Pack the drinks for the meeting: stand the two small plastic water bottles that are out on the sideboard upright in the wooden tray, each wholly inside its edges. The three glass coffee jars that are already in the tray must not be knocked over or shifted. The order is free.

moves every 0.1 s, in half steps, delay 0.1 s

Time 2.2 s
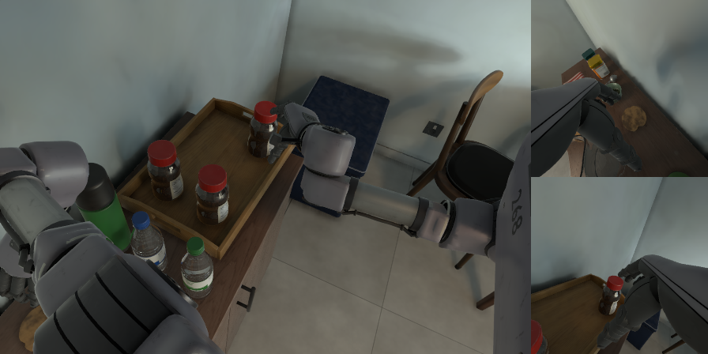C551 R523647392466589532510470595096t515488623i526605624m505606625r484606622l460602603e609611314 L420658318494598521551484584096t515512623i526395624m505394625r484394622l460398603e483577268

hold
R497496498500498500500t500503501i500497501m500496500r500496500l501497501
R491490492499496502500t500507501i499493501m500493500r501493500l501495503
R477480485496490503500t500510501i499490501m500490500r501490500l501493503
R464470475494484503500t500511500i499490500m500489500r501490500l501494503
R453464469490476506500t500505500m500495500r500495500
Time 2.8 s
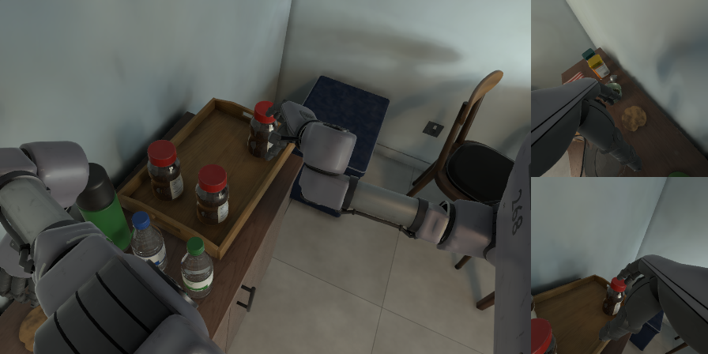C551 R520644389464589528506472596085t515497624i525596626m505598625r485597622l462596606e608612313 L420658318494598521551484584096t515512623i526395624m505394625r484394622l460398603e483577268

R448462466487470507500t500517501i499492501m500495500r500495500l501495502
R450466467487468507500t500503500i500500499m500499500r500499500l500501499
R451470468487468507500t500501500i500498500m500496500r500496500l500501500
R455478470487470507500t501518498i499490500m500493500l500498501
R456480473486470508500t500498500i500499500m500498500r500498500l501495502
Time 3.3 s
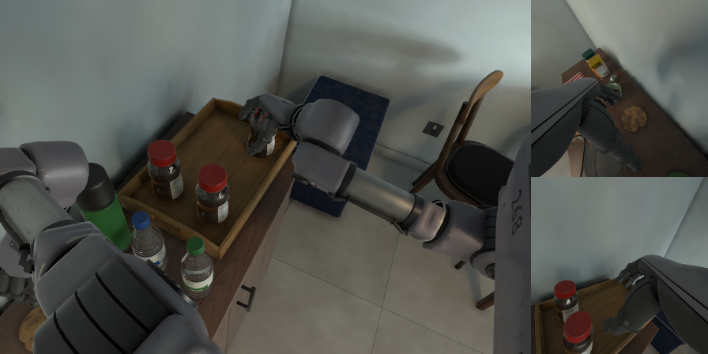C551 R507636380454588508482482597069t515506625i524590626m505591625r485591622l462594607e603613310 L420658318494598521551484584096t515512623i526395624m505394625r484394622l460398603e483577268

R459486475487470507500l501496501
R459490475487470507500
R457494474487470507500
R456496473486470508500
R456498475487470507500
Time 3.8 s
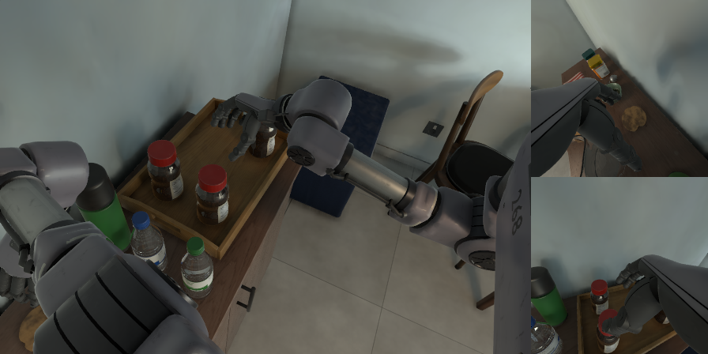C551 R495633372450585486458490590069t515505625i524589625m505589625r485590622l463589609e599614316 L420658318494598521551484584096t515512623i526395624m505394625r484394622l460398603e483577268

R459504475487472507500
R461506476490474506500
R461510476490474506500
R456514475487474507500
R453520474487470507500
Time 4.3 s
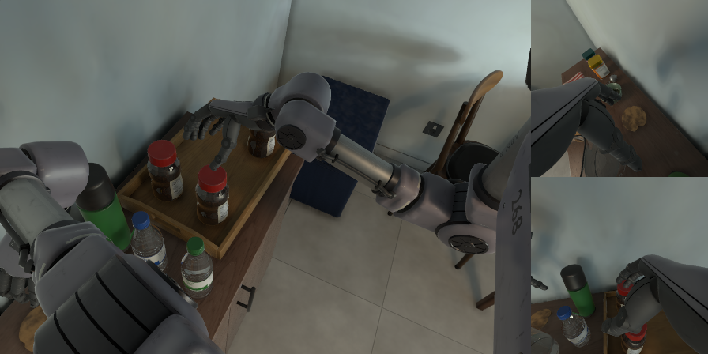C551 R485634365451580465437496578070t515504625i524589625m505589625r485590622l463589609e594615323 L420658318494598521551484584096t515512623i526395624m505394625r484394622l460398603e483577268

R453526474487470507500
R452530471487472507500
R452536471488474505500
R450542470490476506500
R460536477493480505500
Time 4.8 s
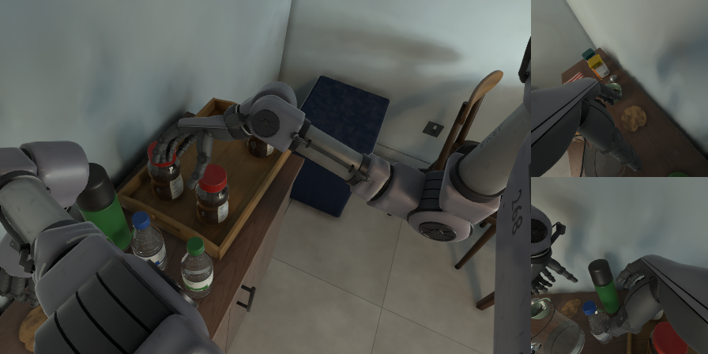C551 R473641357459573445420500560070t515504625i524589625m505589625r485590622l463589609e584616328 L420658318494598521551484584096t515512623i526395624m505394625r484394622l460398603e483577268

R473526483494488503500
R487514490497494501500
hold
hold
hold
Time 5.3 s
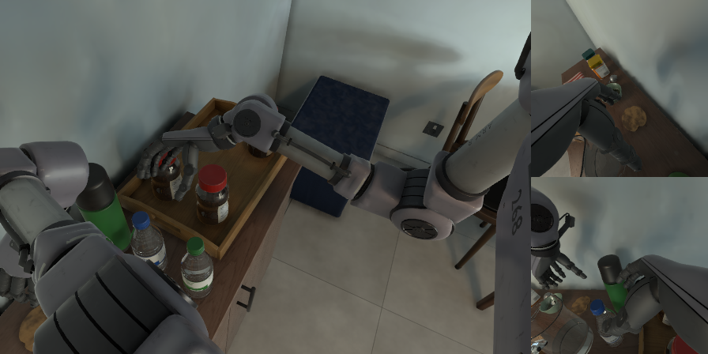C551 R468646353462570439415500553070t515504625i524589625m505589625r485590622l463589609e577616328 L420658318494598521551484584096t515512623i526395624m505394625r484394622l460398603e483577268

R500502500t500498500l501498501
R496508495t500502500i500496500m500496500r500496500l501494501
R492514491t500503500i500495500m500495500r500495500
R482528479i500495500m500495500r500495500l501496500
R476540468t500503500i500496500m500496500r500496500
R471546461500502500500t500503500
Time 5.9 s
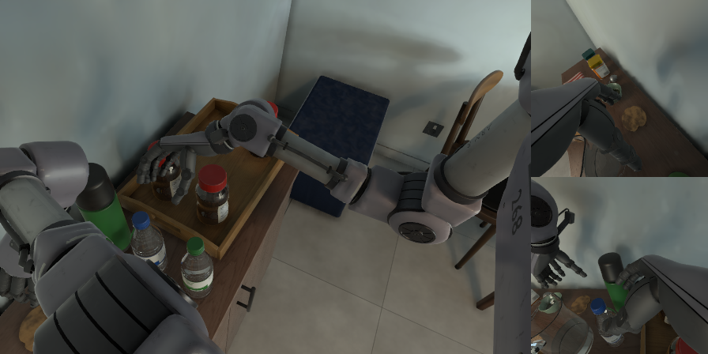C551 R466649351462570439415500553063t515506625i524584625m505585625r486585622l464583610e575616326 L420658318494598521551484584096t515512623i526395624m505394625r484394622l460398603e483577268

R474546460
R477540467t500503500
R484530475t500510500i500494500m500497500
R489520482t500500499i500501500m500499500
R494512490t500503500i500499500m500499500
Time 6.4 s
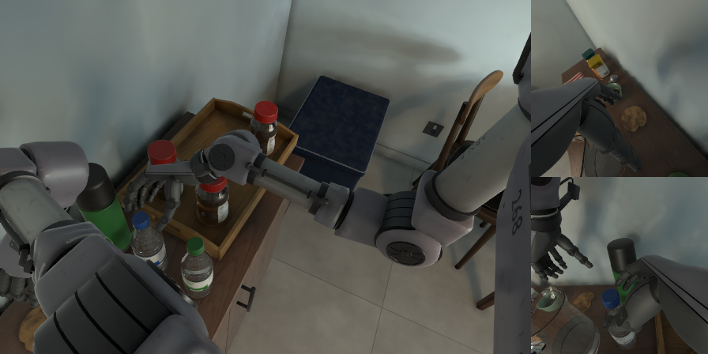C551 R460660342462570440416500554055t515512625i524581625m505582625r486583622l464583609e568617317 L420658318494598521551484584096t515512623i526395624m505394625r484394622l460398603e483577268

Rt500497500i500503500m500501500
R498502499t500499500m500501500
hold
hold
Rt500502500i500498500m500498500r500498500l500498500
Rt500505500i500495500m500495500r500495500l501495500
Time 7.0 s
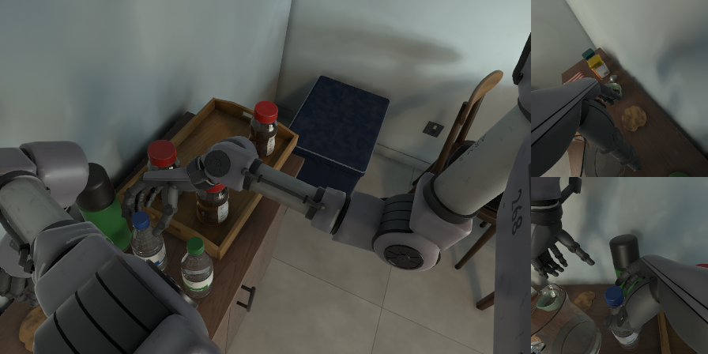C551 R459661341461570440416500554055t515512624i524582625m505582625r486583622l464583609e567617316 L420658318494598521551484584096t515512623i526395624m505394625r484394622l460398603e483577268

Rm500495500
Rt500505500i500495500m500495500r500495500l501495500
Rt500504500i500495500m500495500r500495500l501495500
Rt500504500i500495500m500495500r500495500l501495500
Rt500504500i500495500m500495500r500495500l501495500
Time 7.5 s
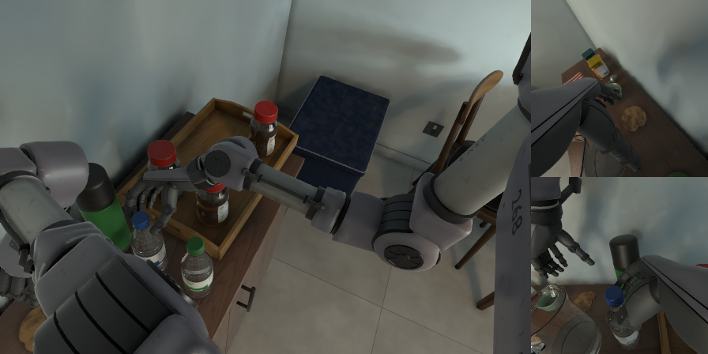C551 R459661341461570440416500554039t515519624i523574625m505573625r487574622l466574609e567617316 L420658318494598521551484584096t515512623i526395624m505394625r484394622l460398603e483577268

Rt500504500i500495500m500495500r500495500l501495500
Rt500504500i500495500m500495500r500495500l501495500
Rt500504500i500495500m500495500r500495500l501495500
Rt500505500i500495500m500495500r500495500l501495500
Rt500505500i499495500m500495500r500495500l501495500
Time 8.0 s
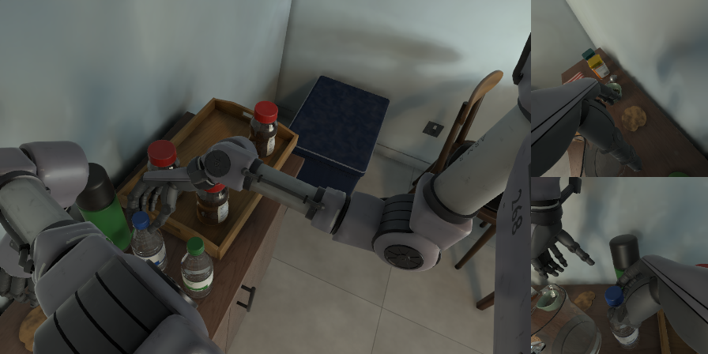C551 R459661341461570440416500554027t515524625i522567626m505566625r487567622l468567609e567617316 L420658318494598521551484584096t515512623i526395624m505394625r484394622l460398603e483577268

Rt500505500i500499500m500495500r500495500l501495500
Rt500502500i500498500m500499500r501494500l501495500
Rt501510497i500494498m500498498
Rt501519494i499489496m500495497
R500498500t502524491i499486495m500493497
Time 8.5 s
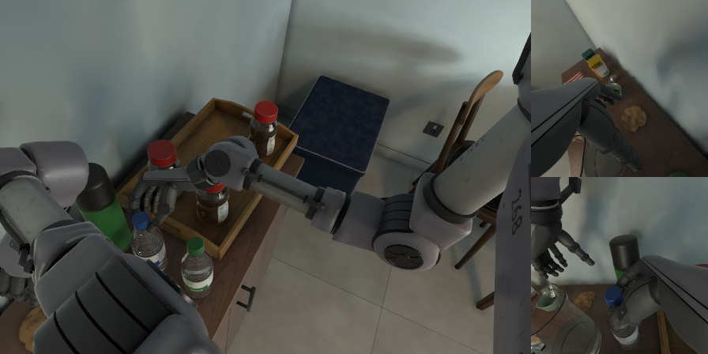C551 R459661341462570440416500554022t515527624i522565626m505564625r488559622l469560609e567617316 L420658318494598521551484584096t515512623i526395624m505394625r484394622l460398603e483577268

R500490500t502523492i499487496
R500480500m500491497r500499500l500499500
R497458501i499486496r500496498
R497438501t504522493
R499416502500502500500
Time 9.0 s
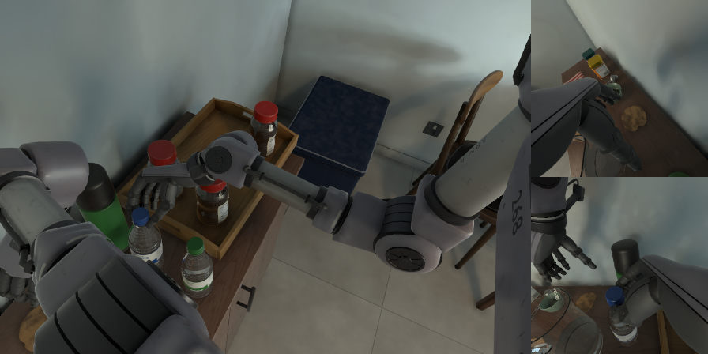C551 R459656341462570440416500554020t513529624i522564625m505565626r488557621l469559609e568617315 L420658318494598521551484584096t515512623i526395624m505394625r484394622l460398603e483577268

R501398503500506500500r500500501
R501388503499508502500
R502382501499510502500t505522492r500499500
R504384505500510500500
R508388511500512500500
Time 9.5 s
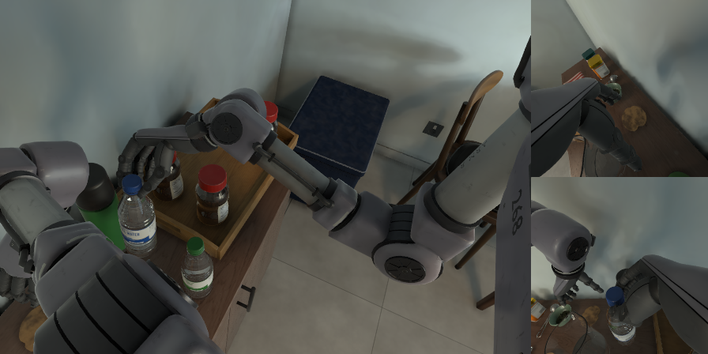C551 R459630341458570443420500559020t514529624i522564626m505565626r488556621l469559609e566616311 L421658318494598521551484584096t515512623i526395624m505394625r484394622l460398603e483577268

R521406532500512500500
R537424553499514502500
R554456576500514500500
R563478588500514500500
R568494596500516500500
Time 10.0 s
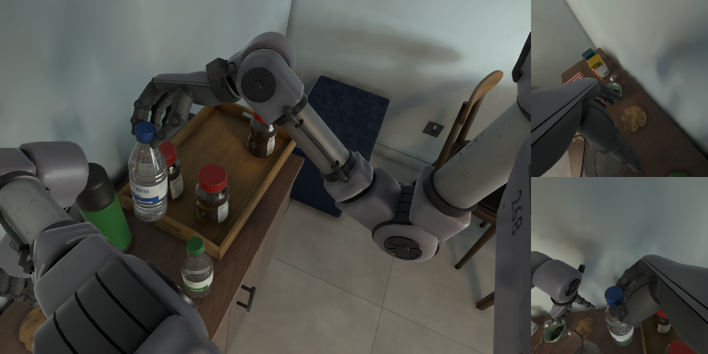C551 R468611354451570448427500569020t514529624i522564626m505564626r488555620l469559609e568617320 L420658318494598521551484584096t515512623i526395624m505394625r484394622l460398603e483577268

R565496596499518502500t505522493
R560498598499518502500
R553498601500518500500
R545498608500518500500
R534498611500520500500
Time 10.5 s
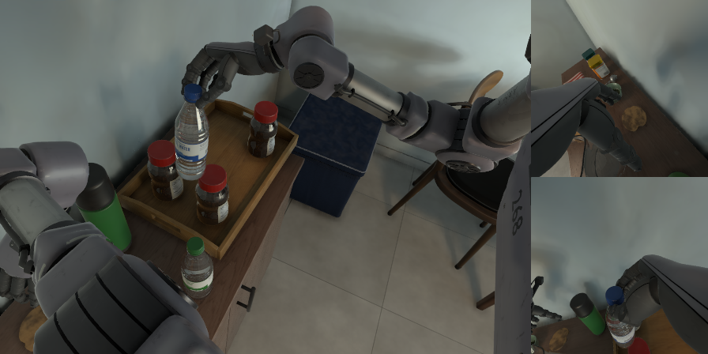C551 R483611379444570456439500579020t515529624i522564626m505564625r488555620l469559609e599604354 L420658318494597522551484584096t515512623i526395624m505394625r484394622l460398603e483577267

R522496616500520500500
R513498615500520500500
R503498617500520500500
R495498614503518499500
R486498614503518499500
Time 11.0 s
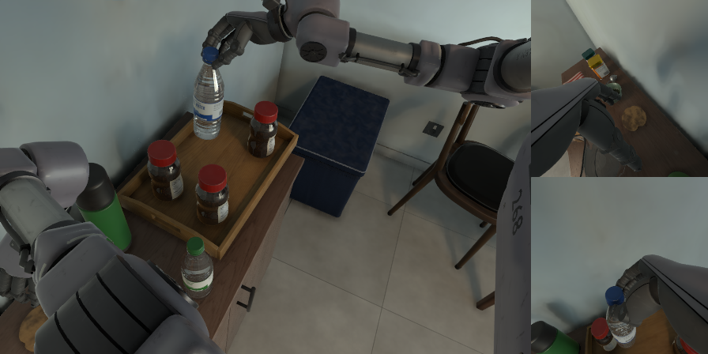C551 R487611412437570467454501589020t515529624i522564626m505564625r488555620l469559609e606585375 L420659318494597522551484584096t515512623i526395624m505394625r484394622l460398603e483577267

R484504615501518498500
R483520608501518498500
R485540595501516498500
R488566567502516497500
R492590543502514497500
